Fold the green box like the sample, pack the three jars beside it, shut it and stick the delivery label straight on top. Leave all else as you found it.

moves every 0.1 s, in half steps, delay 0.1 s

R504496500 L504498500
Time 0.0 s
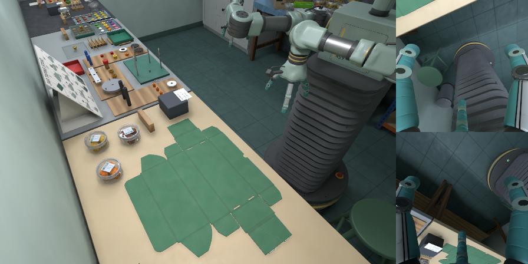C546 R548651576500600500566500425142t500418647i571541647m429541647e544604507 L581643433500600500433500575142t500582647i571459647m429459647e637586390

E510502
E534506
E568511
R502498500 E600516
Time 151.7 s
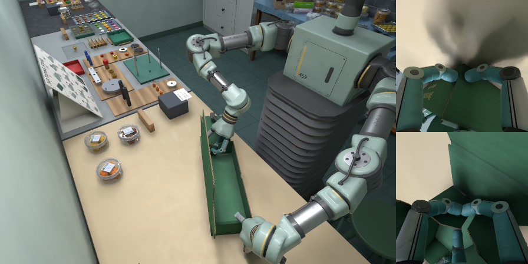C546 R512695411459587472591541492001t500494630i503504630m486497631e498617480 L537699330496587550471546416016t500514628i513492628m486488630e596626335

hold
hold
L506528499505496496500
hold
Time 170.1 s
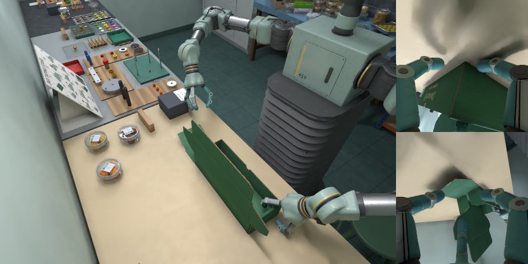C546 R498674457516578439572448453067t500459643i536521644m464521643e518615555 L563694345469588537509542410076t500545644i540477645m459477645e646614316

Re495494497 L504406505497504500500m493496501
L502416504494510501500
L495436504486518502500t500501500
L489456505479528505500
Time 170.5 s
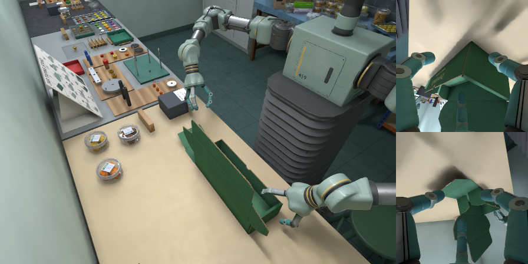C546 R498674457516578439572448453067t500459643i536521644m464521643e518614555 L563680345469588536507540409099t500557647i550471646m450471646e648606316

L484472506475536504500
L484480506472542505500
L482482505472544505500
R503498500 L482484505473544503500
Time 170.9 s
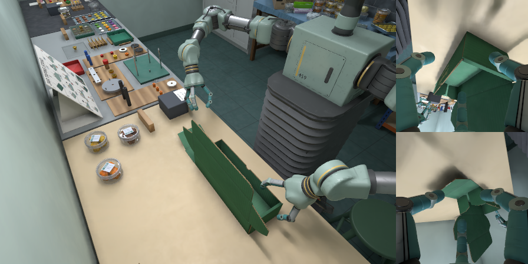C546 R498674457516578439572448453067t500459643i536521644m464521643e518614555 L561676345473591531491529405100t500558647i550471646m450471646e644603317

R499522477509498501500 L481484506473544503500
R494554447520496502500 L481484506474544502500
R492580428526494501500 L482484505474546502500
R494588429523496502500 L482486505474546499500
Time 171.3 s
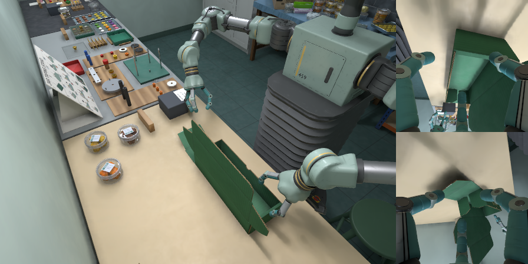C546 R497677454516580442572450452067t500459643i536521644m464521643e515615551 L558674346478595523467515407100t500558647i550471646m450471646e637598318

R500584448516498502500 L482486505474546499500
R505574469509498501500 L481484509475546497500
R508552486 L478488517476546495500
R506528495502500501500 L470494528477544494500
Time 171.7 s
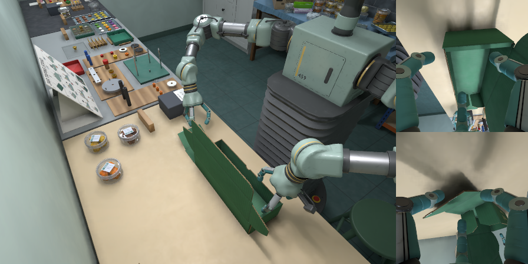C546 R497693444517586452574456448067t500459643i536521644m464521643e507620537 L554672347484598513442501419100t500558647i550471646m450471646e628593321

L457504543480544491500
L446516560481542489500e387482550
L440528571483540486500
L441540573486536485500
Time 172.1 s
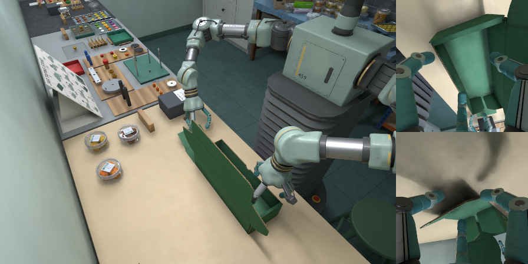C546 R497695444517586452574457448067t500459643i536521644m464521643e506621536 L547673353491599505424497435100t500558647i550471646m450471646e612589328

L455564561490528486500
L470590540495518489500
L485602521499510492500
L494600508
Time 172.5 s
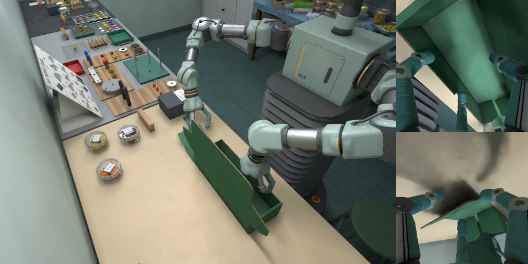C546 R497696444517586452574457448067t500459643i536521644m464521643e506620536 L540682362499600501415500447100t500558647i550471646m450471646e599593334

L500584503501502498500
L502568501
L504556501
L503548500
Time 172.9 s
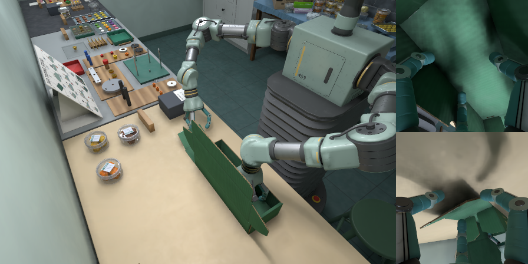C546 R497695444517586452574457448067t500459643i536521644m464521643e506620536 L539697363502600501414502449100t500558647i550471646m450471646e595603336

L504538501
Lt500501500i499500501
hold
hold
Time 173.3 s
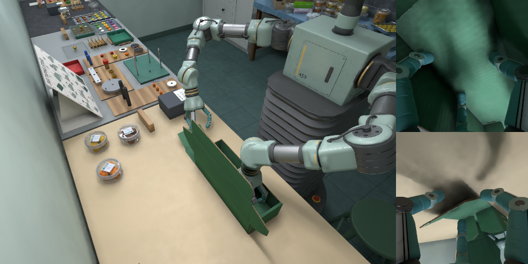C546 R497695444517586452574457448067t500459643i536521644m464521643e506621536 L539699363500600500414500448100t500557646i551471645m450471646e594606336

hold
Lt500502501i498501502m499501502
R503498492
R511498478 Lt500503501m499502502
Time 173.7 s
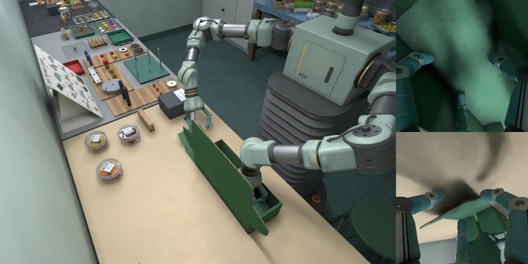C546 R497695444517586452574457448067t500459643i536521644m464521643e506621535 L539699363500600500414500448100t500557646i551470646m450470646e594606336

R518496464
R525488454 Li497502502m499502502
R526474452
R525452454e486480471 Lt500504501i497502503
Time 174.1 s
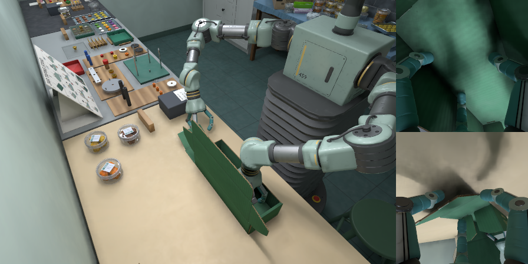C546 R500694439517586452574457448067t500459643i536521644m464521643e505621532 L539699363500600501414501448100t500557647i551470646m450470646e594606336

R523434457e487466476 L507536500m499503502
R523422460 Lt500504500
R526418457 Li497502502
R528422454 Lm498503501
